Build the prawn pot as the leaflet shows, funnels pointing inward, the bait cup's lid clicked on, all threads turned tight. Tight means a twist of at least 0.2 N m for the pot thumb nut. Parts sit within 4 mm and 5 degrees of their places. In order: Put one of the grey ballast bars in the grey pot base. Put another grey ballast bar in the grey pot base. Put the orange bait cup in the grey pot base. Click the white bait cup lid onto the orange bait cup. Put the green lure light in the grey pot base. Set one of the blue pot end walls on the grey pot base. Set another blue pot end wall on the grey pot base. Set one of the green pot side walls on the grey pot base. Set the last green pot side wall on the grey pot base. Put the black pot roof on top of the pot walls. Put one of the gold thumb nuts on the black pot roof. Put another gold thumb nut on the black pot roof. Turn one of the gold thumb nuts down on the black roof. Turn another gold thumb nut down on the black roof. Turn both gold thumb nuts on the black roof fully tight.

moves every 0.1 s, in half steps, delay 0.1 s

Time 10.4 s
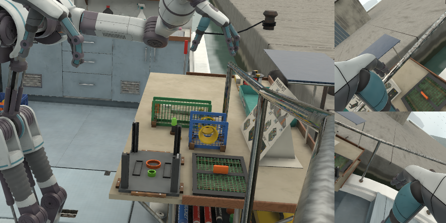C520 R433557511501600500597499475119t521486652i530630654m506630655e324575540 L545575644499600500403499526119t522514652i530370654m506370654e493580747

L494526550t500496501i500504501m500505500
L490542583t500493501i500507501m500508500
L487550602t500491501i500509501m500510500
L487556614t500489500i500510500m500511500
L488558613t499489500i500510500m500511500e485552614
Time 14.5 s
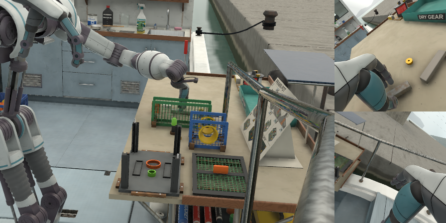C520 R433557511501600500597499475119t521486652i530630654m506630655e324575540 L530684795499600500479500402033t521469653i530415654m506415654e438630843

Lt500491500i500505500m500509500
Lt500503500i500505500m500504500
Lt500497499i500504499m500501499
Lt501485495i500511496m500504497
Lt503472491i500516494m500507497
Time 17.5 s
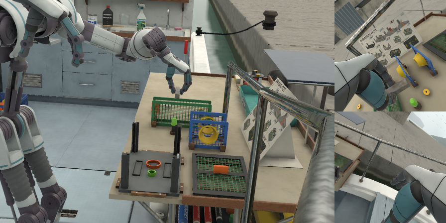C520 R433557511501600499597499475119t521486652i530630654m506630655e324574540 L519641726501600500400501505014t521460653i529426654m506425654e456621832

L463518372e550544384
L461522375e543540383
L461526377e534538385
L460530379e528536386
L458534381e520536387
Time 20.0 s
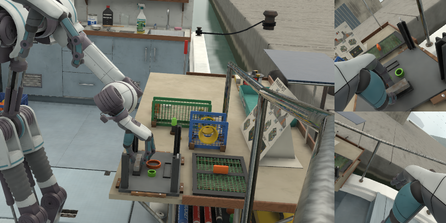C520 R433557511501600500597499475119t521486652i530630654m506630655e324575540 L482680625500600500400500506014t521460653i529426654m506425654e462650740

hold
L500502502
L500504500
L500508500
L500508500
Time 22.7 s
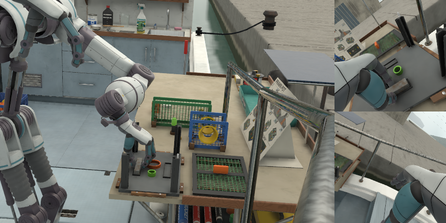C520 R433557511501600499597499475119t521486652i530630654m506630655e324575540 L483684626500600499400500506014t521460653i529426654m506425654e475634742

hold
L500500500t502481494i500512496m500506498
Lt500496499i500503499m500501500
Lt500501500i500499500m500499500
hold
Li500499500m500499500
Lt500500499i500499500m500499500
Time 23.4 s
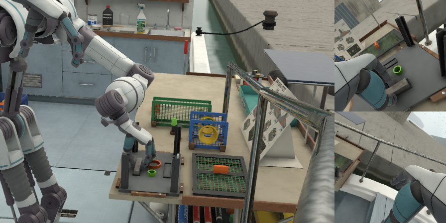C520 R433557511501600500597499475119t521486652i530630654m506630655e324575540 L483684626500600499400500506018t521462653i529424655m506424654e475634742

Lt500502500i500497500m500496500
Lt500503500m500497500
hold
Lt500501500
L500494500t500502500i500497500m500496500e504490501
L500472502t500504500i500494500m500492500e510482500
L506448511m500492501e516474510
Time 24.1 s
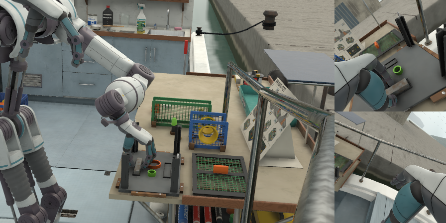C520 R433557511501600500597499475119t521486652i530630654m506630655e324575540 L483683626500600500400500506024t521465653i529421655m506421654e475634742

L519434539m500497501e522472537
L534430567500502500500e527468566
L543430588500506502500e528464593
L547436600500510502500e524460608
L550440603500512500500e520456618
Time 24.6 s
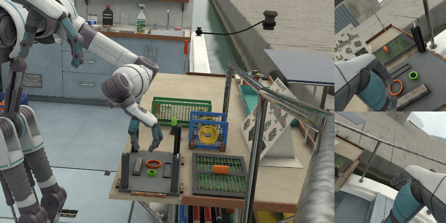C520 R433557510501600500597499475119t521486652i530630654m506630655e324575540 L487670634500600499400500507033t521469653i530415655m506414655e481626754

L548446606500516500500e513456624
L548448606502518502500e505456629
L550450607502520502500e496452633
L551454609500522500500e486452636
L551460611500524500500e476452638
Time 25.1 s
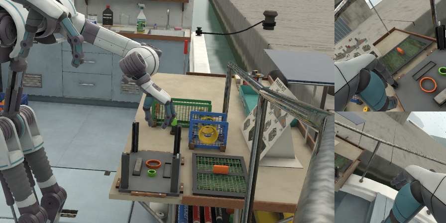C520 R433557511501600500597499475119t521486652i530630654m506630655e324575540 L500654663500600499402500522033t521469653i530415655m506415655e483615785

L551464613500526502500e466454635
L551464611500526502500e457452633
L551470613500528502500e448454628
L551476613500528500500e443456621
L556478614500528500500e440456611
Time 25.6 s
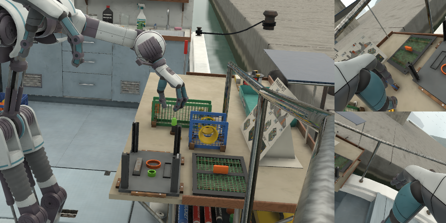C520 R433557511501600500597499475119t521486652i530630654m506630655e324575540 L511646688500600500409500541033t521469653i530415655m506415655e474603818

L556482614500530500500e438458602
L556486616500530502500e436462590
L556490616500530502500e438466579
L556496614500530500500e442470566
L556504614500530500500e450476555
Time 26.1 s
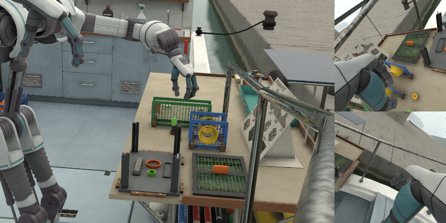C520 R433557511501600500597499475119t521486652i530630654m506630655e324575540 L525641717499600500422500563033t521469653i530415655m506415655e458593842

L558506614500530500500e459482543
L560510614500530502500e467488532
L559518612500528502500e475494520
L561524609500528500500e484500513
L559536608500528500500e494508503
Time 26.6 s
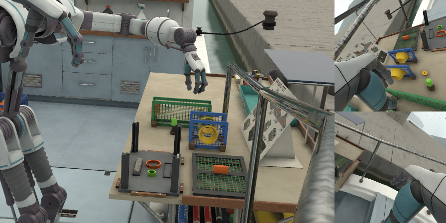C520 R433557511501600500597499475119t521486652i530630654m506630655e324575540 L540643748499600500443500582033t521469653i530415655m506415655e448589852

L558544606502526500500e503514495
L562544601502526500500e510516488
L557558596502524500500
L555572588502522500500
L552578581502520500500
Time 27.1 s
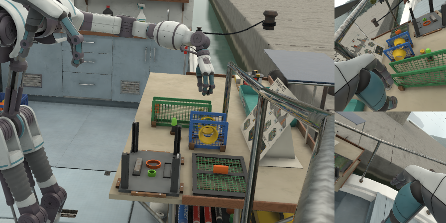C520 R433557511501600499597499475119t521486652i530630654m506630655e324575540 L553652772499600499462500592033t521469653i530415655m506415655e449593851

L543594564502520500500
L532600547502516500500
L521586529502512500500e524530463
L512560514
L505528503504504499500
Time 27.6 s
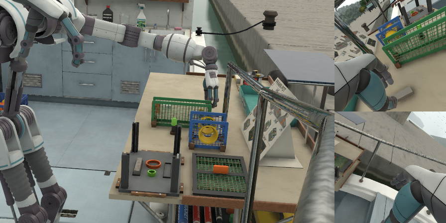C520 R433557511501600499597499475119t521486652i530630654m506630655e324575540 L564676789499600499478501597033t521469653i530415655m506415655e456603842

L498512500
hold
hold
L499514494500500498500
L499526492t501499501i500502500m500502500
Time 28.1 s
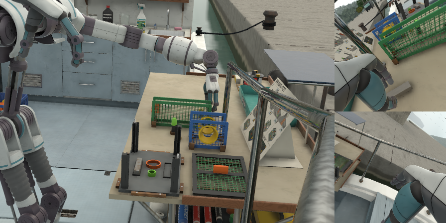C520 R433557511501600500597499475119t521486652i530630654m506630655e324574540 L565679790499600500479499598033t521469653i530415655m506415655e457603840

L499536492t501495501i500505500m500506500
L500532498t500492500i500508500m500509500
L500522500t500490500i500510500m500511500
L500510500t500495500i500505500m500506500
L500500500t500499500i500505500m500500499
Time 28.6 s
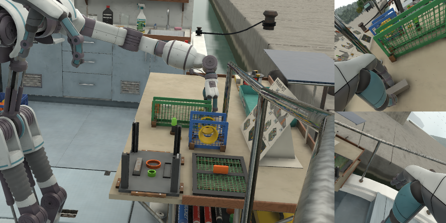C520 R433557511501600500597499475119t521486652i530630654m506630655e324575540 L565686789499600500479500598019t521462653i529423655m506423655e457607838

Lt501490497i500506498m500503498
Lt502479492i500513495m500507496
Lt503470488i500518492m500511495
Lm500510496
Li499518493m500510496
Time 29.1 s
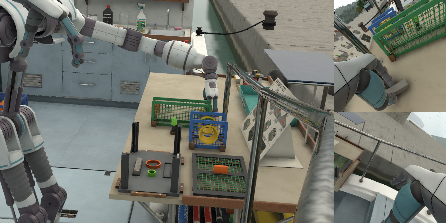C520 R433557511501600500597499475119t521486652i530630654m506630655e324575540 L564687789500600500479500598014t521460653i530425654m506425654e457607838

hold
hold
hold
hold
L500472498
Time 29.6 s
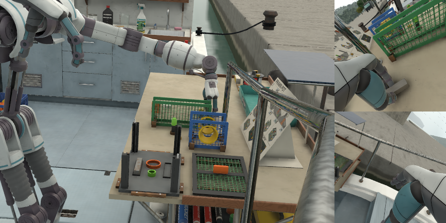C520 R433557511501600499597499475119t521486652i530630654m506630655e324575540 L565687789500600500479500598014t521459652i529425654m505425654e457607838

L497442494
L491404485500496500500
L483386472500494500500e484450535
L476382453500490500500e482448536
L469390438500486500500e481454532
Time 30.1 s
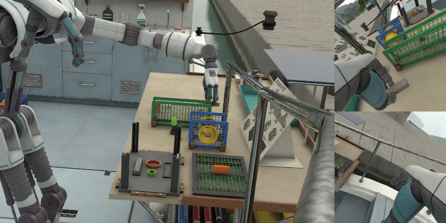C520 R433557511501600499597499475119t521486652i530630654m506630655e324575540 L563668785500600500477500597014t521459652i529425654m505425654e455601843

L462410419498482502500e484466525
L460422405498482500500e489472518
L458438393498480500500e497480509
L459444389498478500500e504484499
L459456385498476500500e511490492
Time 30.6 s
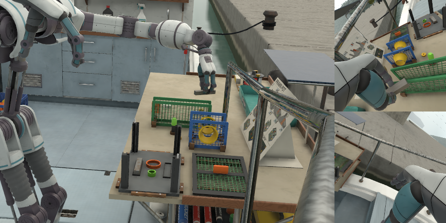C520 R433557511501600499597499475119t521486652i530630654m506630655e324575540 L554648763500600501461499592014t521459652i529425654m505425654e452592849

L458464381498476500500e518494485
L457472377500476500500e526498475
L461476377500474500500e535500466
L461480377498474500500e540504459
L461484377498472500500t502473490i500519493e544506450
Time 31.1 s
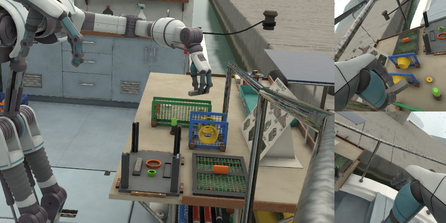C520 R433557511501600499597499475119t521486652i530630654m506630655e324574540 L544640733499600501443499582014t521459652i529425654m505425654e457590844

L461488375498472500500e549510441
L463488374500472500500e555512428
L463494374500472500500e558516419
L463494374500472500500e558516409
L463498374500472500500e556518399
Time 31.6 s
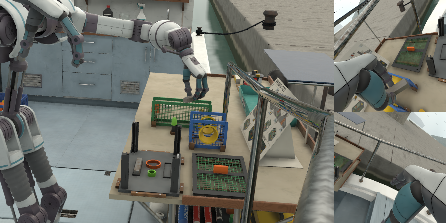C520 R433557511501600499597499475119t521486652i530630654m506630655e324574540 L534638702498600501425498566014t521459652i529425654m505425654e470593828

L463498374500470500500e555518391
L463504374500472500500e553516382
L463508374500472500500e548518376
L463512374500474500500e541518369
L463514374500474500500e532518365
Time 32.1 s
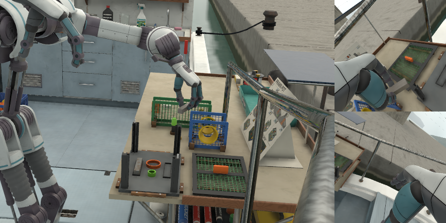C520 R433557511501600499597499475119t521486652i530630654m506630655e324574540 L525639671497600500411498545014t521459652i529425654m505425654e484597801

L463522378502474500500e524520364
L462530381502476498500e516522364
L462544385500476498500e506528367
L463558391500478500500e497534375
L468574404500480500500e487542389
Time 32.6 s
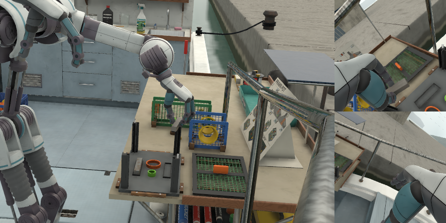C520 R433557511501600499597499475119t521486652i530630654m506630655e324574540 L517647641497600500403497525014t521459652i529425654m505425654e490603767

L472590419500482500500e480548404
L480604442500482498500e474554427
L486610462500484498500e473556448
L491598481500490500500e477548469
L495574493500494500500e483536485
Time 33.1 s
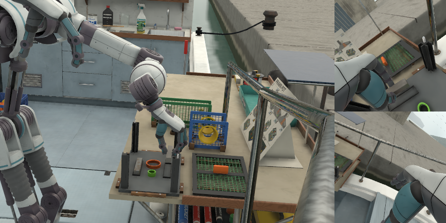C520 R433557511501600499597499475119t521486652i530630654m506630655e324574540 L511671624497600500400497509014t521459652i529425654m505425654e485615745

L502536500500496498500e491516495
Lt501473490i501520493m501510497
hold
L498498500
hold
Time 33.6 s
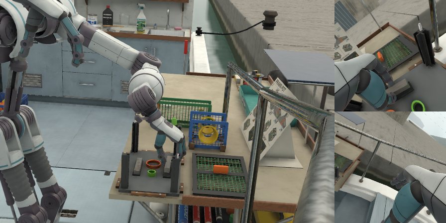C520 R433557511501600499597499475119t521486652i530630654m506630655e324575540 L511678624498600500400498507014t520459653i531426654m505424655e482619742

hold
hold
L500502500500498498500
L500506500500494498500
L500510500499492496500
hold
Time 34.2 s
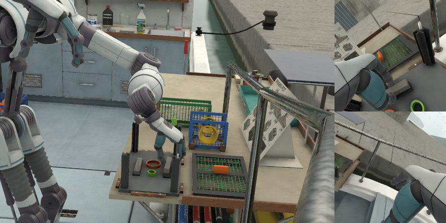C520 R433557511501600500597499475119t521486652i530630654m506630655e324575540 L511680624498600500400498506014t520459653i531426654m506424655e482620742

L498502500
L500502502t503472490m501512495
L500506502
L500508502
L498506500
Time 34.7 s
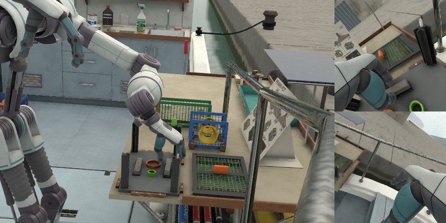C520 R433557511501600500597499475119t521486652i530630654m506630655e324575540 L511681624500600500400500503014t520460653i531426654m506424655e482621742

L498508500
L500510500
L500512500
L502506500
R500500500 L500498500
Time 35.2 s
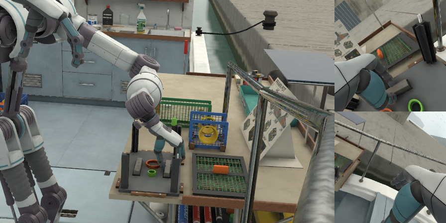C520 R433557511501600500597499475119t521486652i530630654m506630655e324575540 L511683624500600500400500503014t521460653i531426654m506425654e481623741

Lt503471489m500510496
hold
hold
hold
hold
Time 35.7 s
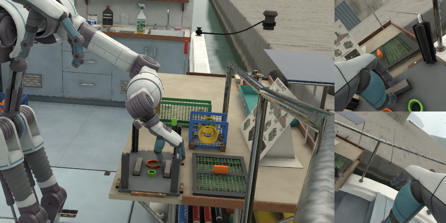C520 R433557511501600500597499475119t521486652i530630654m506630655e324575540 L511683624500600500400500503014t521460653i531426654m506425654e481623741

L500500500t502485496i499509497m500505498
Lt500501500i500501500m500501500
Li500499500m500499500
hold
Lt500500499i500499500m500498500
Li500499500
Lt500503500i500496500m500495500
Lt500503500m500496500
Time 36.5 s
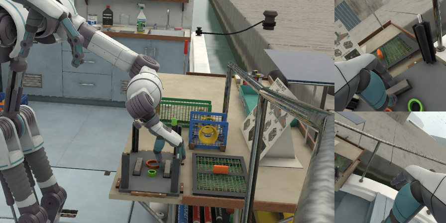C520 R433557511501600500597499475119t521486652i530630654m506630655e324575540 L511683624500600500400500503019t521463653i531424655m506423655e481623741

Lt500503500
Lt500501500i500498500
L500488500t500502500i499496500m500497500
L498464502t501505501i499493500m500494500
L490438514500502500500t501508501i499490500m500491500
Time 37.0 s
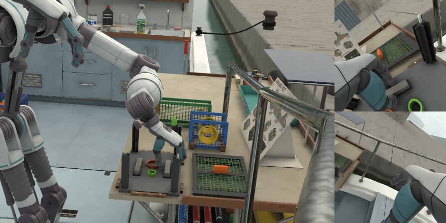C520 R433557511501600500597499475119t521486652i530630654m506630655e324575540 L511683624500600500400500503027t521466653i531420655m506419655e481623741

L474424537500506500500t501511500i500489500m500489500e519470541
L462420561500512500500t500511500i500489500m500489500e524466569
L459418582500516502500e523464587
L463424595500518502500e517468603
L468432603500518502500e513468611
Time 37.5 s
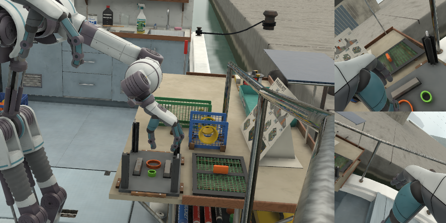C520 R433557510501600500597499475119t521486652i530630654m506630655e324575540 L505667632500600499400501509053t521479653i530405655m506405655e485616754

L474440610502520502500e506468621
L479448615502522502500e497466630
L486454620502522502500e489464638
L488460624500524502500e478464646
L493468627501526504500e466466652
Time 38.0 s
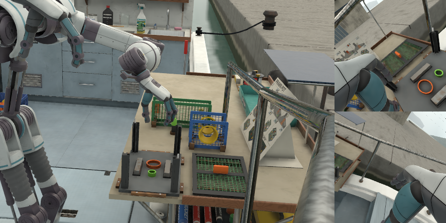C520 R433557510501600500597499475119t521486652i530630654m506630655e324575540 L498651658501600499403501526058t521481653i530403655m506403655e486608784

L497472628501526504500e453464654
L501478628500526502500e439462654
L501482628500526502500e426458652
L501490630502528502500e416456650
L503492629500528502500e404454644
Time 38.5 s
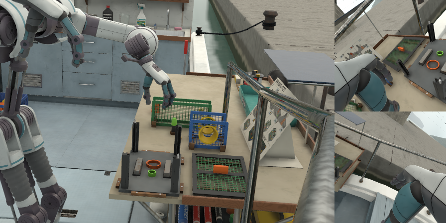C520 R433557511501600500597499475119t521486652i530630654m506630655e324575540 L497643692500600499412500548058t521481653i530403655m506403655e473599822

L508494631500528502500e395452635
L508498631500528502500e387452624
L508500631500528502500e383450611
L505504629500526502500e384450596
L507508629500526502500
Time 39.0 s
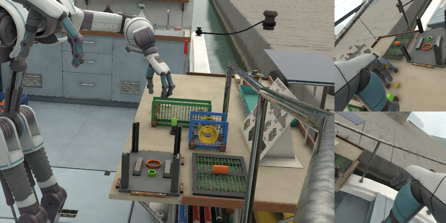C520 R433557511501600500597499475119t521486652i530630654m506630655e324575540 L498642724500600500427500568058t521481653i530403655m506403655e446587854

L505514629500526502500
L507514629498526500500
L505518627500524500500
L503524625500522502500
L500530624500522502500
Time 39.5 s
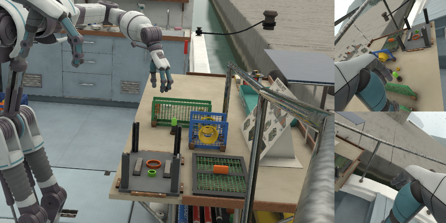C520 R433557511501600500597499475119t521486652i530630654m506630655e324575540 L499645756500600500444500583058t521481653i530403655m506403655e419576871

L498538622500522502500
L495548618502520500500
L495562606502518500500
L495578590500516500500
L493584566500514502500
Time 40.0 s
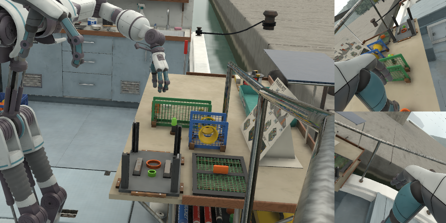C520 R433557511501600500597499475119t521486652i530630654m506630655e324575540 L498655786500600499459500591058t521481653i530403655m506403655e403569876

L496572539502510502500
L499548516502506500500
L499524504
hold
hold
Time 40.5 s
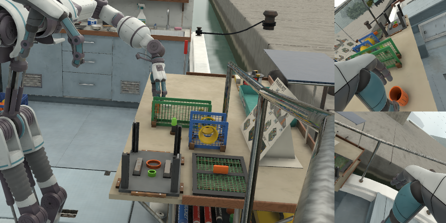C520 R433557511501600499597499475119t521486652i530630654m506630655e324575540 L497671795499600499466500594058t521481653i530403655m506403655e404570876

hold
L500512500500502500500
L500524498
L498532498
L500530500t500495500i500502500m500502500
